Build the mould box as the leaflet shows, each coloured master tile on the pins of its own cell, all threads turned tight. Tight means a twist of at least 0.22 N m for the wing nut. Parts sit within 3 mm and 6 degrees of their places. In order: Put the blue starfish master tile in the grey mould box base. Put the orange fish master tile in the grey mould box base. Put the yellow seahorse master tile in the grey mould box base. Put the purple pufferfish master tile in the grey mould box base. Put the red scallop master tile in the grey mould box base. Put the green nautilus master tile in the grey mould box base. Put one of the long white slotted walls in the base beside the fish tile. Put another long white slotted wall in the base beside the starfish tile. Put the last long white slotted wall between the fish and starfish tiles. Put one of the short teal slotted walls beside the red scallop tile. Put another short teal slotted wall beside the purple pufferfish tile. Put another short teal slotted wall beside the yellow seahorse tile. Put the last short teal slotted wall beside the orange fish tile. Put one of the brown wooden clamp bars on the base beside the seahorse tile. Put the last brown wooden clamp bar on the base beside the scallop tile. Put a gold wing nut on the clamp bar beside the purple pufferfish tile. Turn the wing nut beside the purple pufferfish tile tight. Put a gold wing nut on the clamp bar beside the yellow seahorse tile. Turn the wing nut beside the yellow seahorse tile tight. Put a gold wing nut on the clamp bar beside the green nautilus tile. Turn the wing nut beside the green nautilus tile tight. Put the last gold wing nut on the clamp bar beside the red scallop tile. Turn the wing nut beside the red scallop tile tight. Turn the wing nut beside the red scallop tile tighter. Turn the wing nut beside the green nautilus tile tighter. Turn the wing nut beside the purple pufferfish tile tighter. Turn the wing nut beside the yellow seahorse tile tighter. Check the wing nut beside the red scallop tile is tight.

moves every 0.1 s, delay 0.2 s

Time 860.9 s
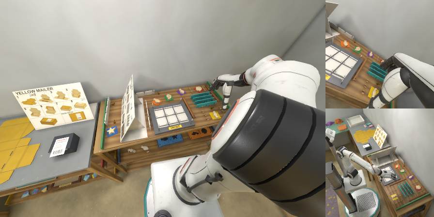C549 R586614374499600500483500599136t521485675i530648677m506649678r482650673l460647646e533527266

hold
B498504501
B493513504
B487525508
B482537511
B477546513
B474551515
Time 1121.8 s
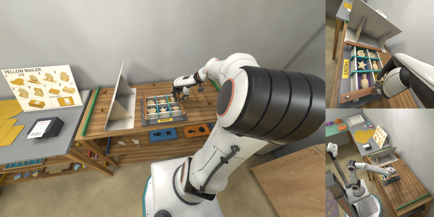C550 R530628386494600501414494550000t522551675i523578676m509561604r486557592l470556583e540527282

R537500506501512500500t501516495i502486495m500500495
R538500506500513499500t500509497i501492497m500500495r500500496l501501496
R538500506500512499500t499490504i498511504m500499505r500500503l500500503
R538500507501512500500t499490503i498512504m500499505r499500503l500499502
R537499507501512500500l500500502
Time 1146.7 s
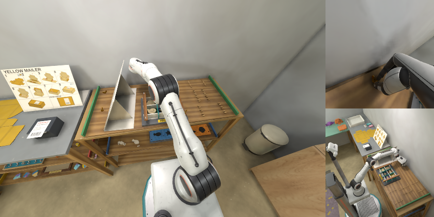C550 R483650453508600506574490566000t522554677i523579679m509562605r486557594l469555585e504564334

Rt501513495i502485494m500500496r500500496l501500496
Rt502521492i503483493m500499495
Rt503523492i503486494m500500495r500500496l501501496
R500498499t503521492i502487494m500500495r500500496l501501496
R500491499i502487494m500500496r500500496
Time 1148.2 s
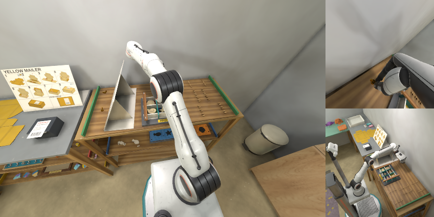C550 R491624447508599506586490550000t521553677i524571678m509564590r486560580l469559572e507557329

R545501461498532499500
R544501463498531499500
R540501465498529499500
R535503470497525499500
R529504475497520499500
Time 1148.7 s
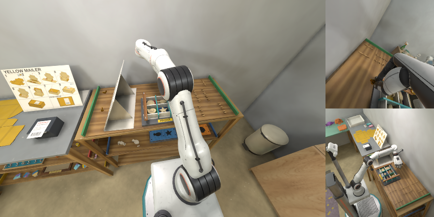C550 R514623427509600501599491496000t521553677i524571678m509564589r486561579l469559572e514551327

R520507483498514499500
R513508489498508499500
R507506494498504499500
Rt505523492i502489495
hold
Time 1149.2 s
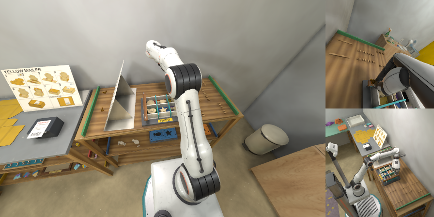C550 R527626415509600497593490465000t521553677i524571678m509564589r486561579l469559572e519550327

hold
R502501498
R503502497
R503502498
R502502500i502490495
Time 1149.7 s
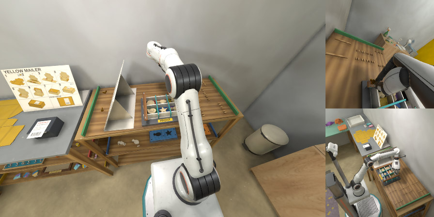C550 R528627415510599496592489463000t521553677i524571678m509564589r486561579l469559572e519550327

R500501500
R499500499t505523492i502487494
R499500497t505519493i503483493
R500500496
R502500496
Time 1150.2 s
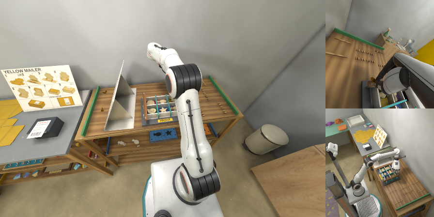C550 R528628414510599496592489463000t522558676i523576678m509564589r486561579l469559572e519550327

R503500498
R503500501
R502500502
R501500502
R500501501
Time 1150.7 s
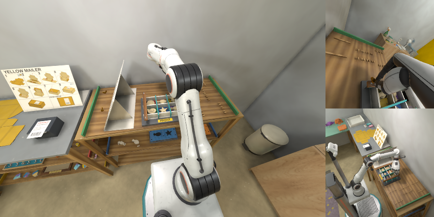C550 R529628414510599496592489463000t522558676i524576678m509564589r486561579l469559572e520549327

R499503499
R499504498
R500504498t504516494
hold
hold
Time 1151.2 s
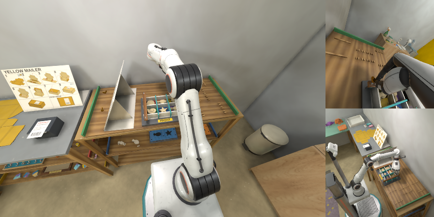C550 R528629414510599496592489463000t522559675i524577679m509564589r486561579l469559572e519550327

R500499499
R499497499
R497497500
R496498500
R497500500
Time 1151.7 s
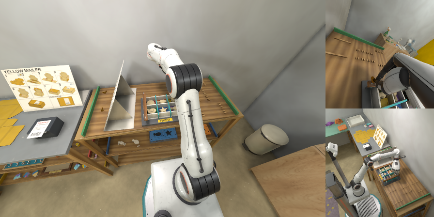C550 R528628414510599496592489463000t522558675i524577679m509564589r486561579l469559572e519550327

R500501501
R500500500
R499500499
R499501498
R500500497
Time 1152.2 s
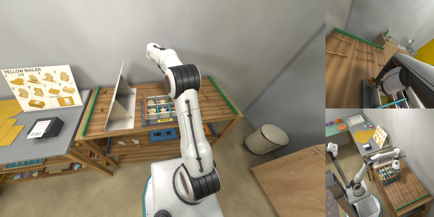C550 R527628415510599495592489463000t522558675i524577679m509564589r486561579l469559572e519551328

R501500496
R502500496
R502500498
R503500500
R503500501
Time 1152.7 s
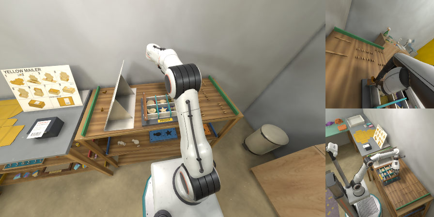C550 R527629413510599496592489463000t522558675i524577678m509564589r486561579l469559572e519550327

R502500503
R501500503
R500500501
R499500500
R498500499
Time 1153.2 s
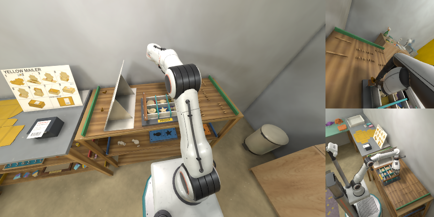C550 R527629415510599495592489463000t522558675i524577678m509564589r486561579l469559572e519551328

R500502498
R501503497
hold
hold
hold
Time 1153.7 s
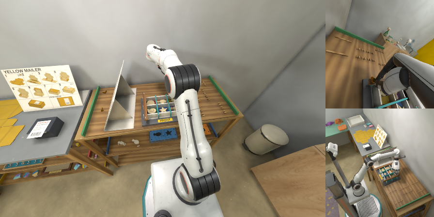C550 R527630414510599496592489463000t522558675i524577678m509564589r486561579l469559572e519551327

Rt502508498i501490497
Rt500499500i500499500
Ri500501500
Rt500499500i500502500
Rt500499500i500502500
Rt500498500i500503500
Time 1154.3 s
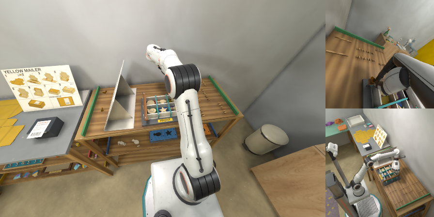C550 R527630414510599496592489463000t522556676i524578679m509564589r486561579l469559572e519550327

Rt500490500i499509499m500499506r500498505l501498504
Rt500485500i498514499l500498505
Rt499487501i498512500m500499511r500497509l501498508
hold
Rm500501505r500501505l500500504
